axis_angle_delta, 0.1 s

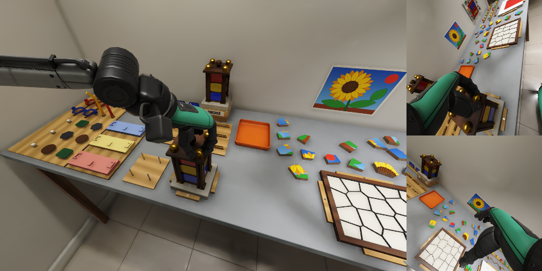R 408 -363 418, 1 0 -100, 100 -1 1, 96, tips 15 -12 123, 21 106 124, 4 106 125, -13 107 122, -28 104 102. L 407 68 178, 0 0 -100, -61 80 0, 14, tips 14 -32 124, 24 -61 125, 6 -60 125, -10 -42 57, -22 -41 51. Base. Head 9 33. Camera 162 14 461, 72 13 -68, 15 -99 -3

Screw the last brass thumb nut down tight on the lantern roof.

right position: 0.0 0.0 0.0
left position: 0.0 -0.1 0.1; rotation: 0.01 0.00 -1.00 24.0; gripper: 0.0; thumb: 0.2 -1.5 -0.5; index: -0.1 0.8 -0.3; middle: 0.0 0.7 -0.3; ring: 0.0 0.0 0.0; little: 0.1 0.1 0.1
base: 0.0 0.0 0.0
